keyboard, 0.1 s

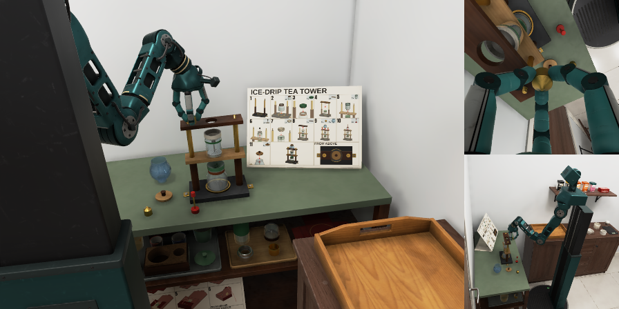R -152 442 1067, -1 100 0, -84 -1 -55, 19, tips 0 -17 152, 16 9 152, -16 9 152. Base. Camera 743, -3 47 88, 100 7 0

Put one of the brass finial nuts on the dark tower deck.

> d20 r10 w10 q1 x15
